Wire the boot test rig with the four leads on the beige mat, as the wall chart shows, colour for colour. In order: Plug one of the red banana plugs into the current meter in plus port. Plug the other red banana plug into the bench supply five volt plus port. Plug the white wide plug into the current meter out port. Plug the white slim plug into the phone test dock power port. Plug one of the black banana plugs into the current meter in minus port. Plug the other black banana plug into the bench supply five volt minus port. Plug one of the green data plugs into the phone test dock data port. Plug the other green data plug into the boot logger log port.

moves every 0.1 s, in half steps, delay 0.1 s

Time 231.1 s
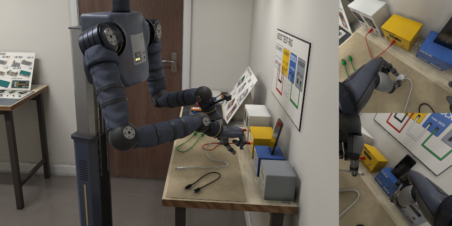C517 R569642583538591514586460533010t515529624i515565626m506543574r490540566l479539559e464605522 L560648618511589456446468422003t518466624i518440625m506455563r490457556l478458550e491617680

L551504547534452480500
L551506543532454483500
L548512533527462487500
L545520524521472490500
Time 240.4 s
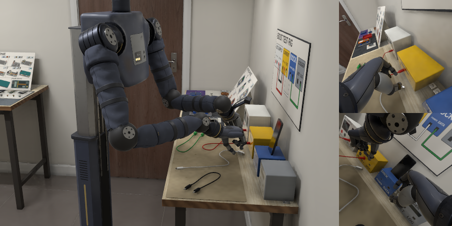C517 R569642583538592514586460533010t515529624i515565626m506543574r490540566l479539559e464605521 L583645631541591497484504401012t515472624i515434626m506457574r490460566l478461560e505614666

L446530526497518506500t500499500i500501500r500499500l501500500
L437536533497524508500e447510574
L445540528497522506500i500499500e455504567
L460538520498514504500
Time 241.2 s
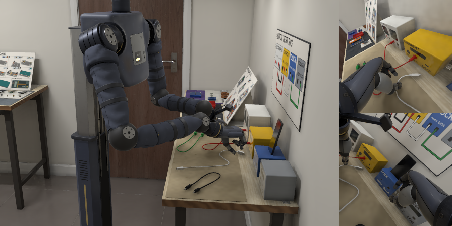C517 R569642583538591514586460533010t515529624i515565626m506543574r490540566l479539559e464605521 L567657638533593487464500407009t515471624i515436625m506457574r490459566l479461560e491616683

L500500500
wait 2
L500500500
L502502502
L505508506
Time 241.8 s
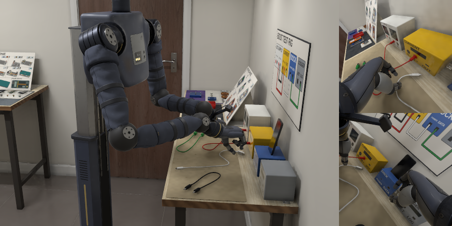C517 R569642583538591514586460533010t515529624i515565626m506543574r490540566l479539559e464605521 L567657638534593487465500406009t515471624i515436625m506457574r490459566l479461560e491616683

L509516511
L511524513
L511528513
L509528509
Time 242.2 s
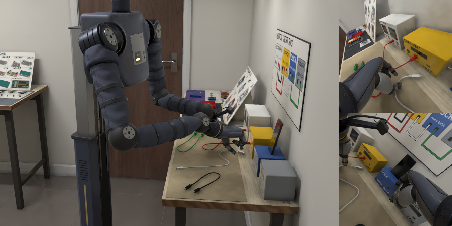C517 R569642583538591514586460533010t515529624i515565626m506543574r490540566l479539559e464605521 L569660640534593487465500406009t515471624i515436625m506457574r490459566l479461560e491616683

L505526506
L500520502
L500514500
L500508500
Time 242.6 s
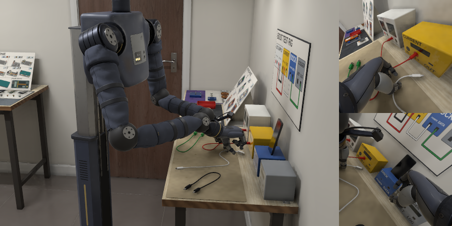C517 R569642583538591514586460533010t515529624i515565626m506543574r490540566l479539559e464605521 L570666641534593487465500406009t515471624i515436625m506457574r490459566l479461560e491616683

hold
hold
hold
Lt500496500i500504500
hold
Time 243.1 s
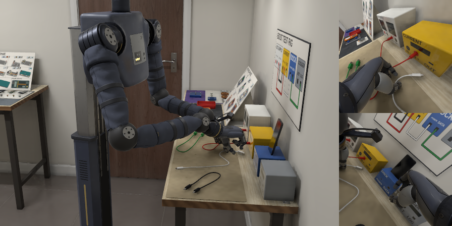C517 R568642583538591514585460533010t515529624i515565626m506543574r490540566l479539559e464605521 L570666641534593487465500406009t515470624i515436625m506457574r490459566l479461560e491616683

Lt500495500i500504500
Lt500495500i501505500
R502500502 Lt500494500
Lt500493499i500505500
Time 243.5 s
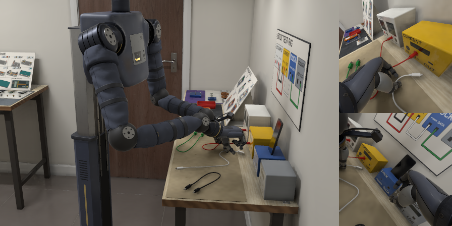C517 R568642583538591514585460532010t515529624i515565626m506543574r490540566l479539559e464605522 L570666641534593487465500407004t515468625i516442625m506457574r490459566l479461560e491616683

Lt500492499i500505500
Lt500491499i500505500
Li501505500
Lt500491499i501505499
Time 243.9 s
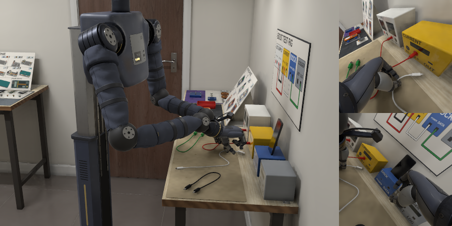C517 R568642583538591514585460532010t515529624i515565626m506543574r490540566l479539559e464605522 L570666641534593487464499407000t515466626i516447626m506457574r490459566l479461560e491616683

Lt500489499i501506499
Lt500489499
Lt500488498
Lt500490496
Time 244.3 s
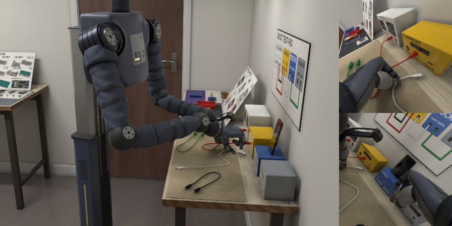C517 R568641583538591514585459533010t515529624i515565626m506543574r490540566l479539559e464605522 L570666641534593487464499407000t515464627i517451625m506457574r490459566l479461560e491616683

Lt500484495i501508497m501500498r500500498l500499498
L501506506502502500500t501481493i502512495m501500497r500500497l500500497
L496502502l501500497
L489498495502506500500m500500497r500500497l501500497e499498510
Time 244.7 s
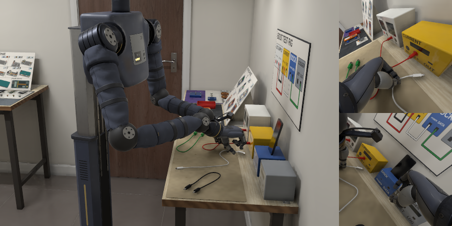C517 R569642583538591514585460533010t515529624i515565626m506543574r490540566l479539559e464605522 L570666641534593487464500407000t516461626i517452624m507457572r490459564l479461557e491616684

L474496485502514500500m500500497r500500497
L463496474502520500500m500500497r500500497l500500498
R498500498 L452500467500524502500m500500497r500500497l500500498
L450504465500526502500t502484495m500500497r500500497l500500498
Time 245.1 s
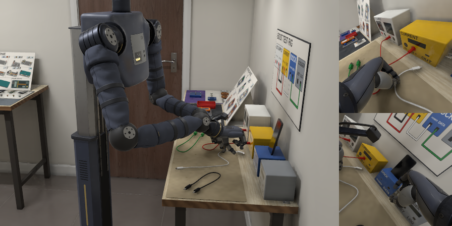C517 R569642583538591514586460533010t515529624i515565626m506543574r490540566l479539559e464605522 L564665637532593484454501411000t514460625i517451625m507457568r490460561l479461555e489616686

L459506470500522500500m500500497l500499498
L470508479500516500500m500500497r500499498l500499498
L481508488500510500500r499499498
L487508493m500499498l500499499
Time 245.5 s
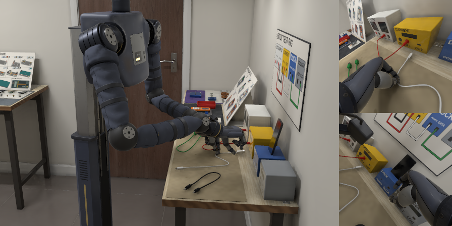C517 R569642583538591514585460533010t515529624i515565626m506543574r490540566l479539559e464605521 L557666631530593480442501419000t515457625i517448626m507456565r491459558l479460552e485616688

Lr499499499
Lm500499499l500499499
Lr500499499
Lr500499499
Lt501489496i502515494
Lt501497498i501507497m500501503r500501502l500501501
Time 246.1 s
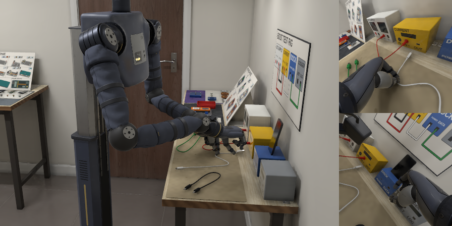C517 R569642583538592514586460533010t515529624i515565626m506543574r490540566l479539559e464605521 L556666631530593480441502419000t515456625i517447626m507455563r490458556l478458551e485616689

Lt501510500i500494500m500502507r500501504l501502506
Lt500516500i499488500m500501507r500500506l501502505
Lt500517500i498486499r500501505
Lt499518500i498486499m500500502r500500502l500500502
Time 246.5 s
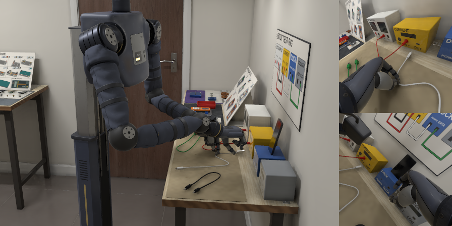C517 R569642583538591514586460533010t515529624i515565626m506543574r490540566l479539559e464605521 L556666631530593480441501419000t516460623i517444625m507457569r490459560l479460555e484616689

R500500502 Lt498518501i497487500m500500502r500500502l500500502
L496506502t498519502i498487501m500500502r500500502
Lt498517503i498485502m500500503r500501504l500500503
Lt498505503i499494502r500501502l501500502
